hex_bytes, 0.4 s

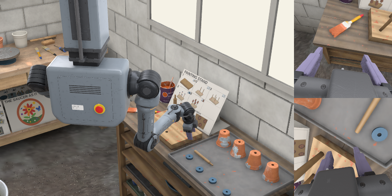R 244 1334 1992, 19 94 28, -33 33 -88, 50. L -281 1280 2318, 64 65 41, 54 1 -84, 94. Base. Camera 2300, 0 48 88, 100 1 0

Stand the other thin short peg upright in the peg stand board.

98A91386C6AA71BB5478A800800800800800800000800800800
